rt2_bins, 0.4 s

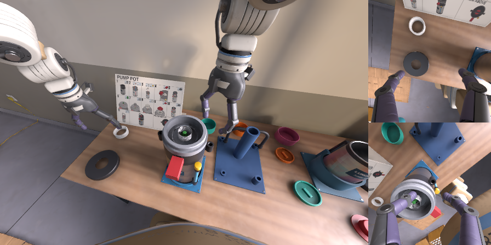R 343 -80 343, -7 6 -100, -87 -50 3, 54, tips 0 -36 146, 0 35 147. L 408 324 244, 9 0 -100, 2 -100 0, 116, tips 0 70 146, 0 -62 148. Base. Camera 103 2 594, 68 0 -73, 1 -100 0

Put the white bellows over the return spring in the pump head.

0 119 57 126 123 120 128 145 128 128 128 128 128 128 183 147 76 129 109 173 14 128 126 128 128 128 128 128 128 128
